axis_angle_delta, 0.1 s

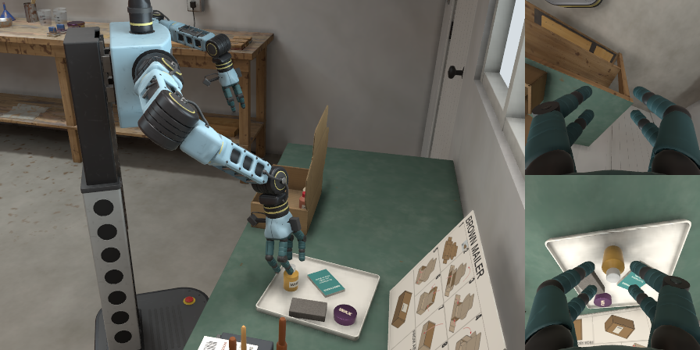R 335 -491 841, 19 -20 -96, 72 69 0, 45, tips 19 -30 131, 19 30 131, -19 30 131, -19 -30 131. L 372 288 982, 27 -2 -96, 1 100 -2, 52, tips 19 34 131, 19 -34 131, -19 -34 131, -19 34 131. Base. Camera -3 -1480 1619, 23 86 -46, 97 -26 1

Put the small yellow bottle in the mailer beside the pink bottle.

right position: 0.3 -0.2 -2.7; thumb: 0.0 0.0 0.0; index: 0.0 0.0 0.0; middle: 0.0 0.0 0.0; ring: 0.0 0.0 0.0
left position: 0.0 0.0 0.0; gripper: 5.3; thumb: 0.0 0.0 0.0; index: 0.0 -0.1 0.0; middle: 0.0 0.0 0.0; ring: 0.0 0.0 0.0
base: 0.0 0.0 0.0
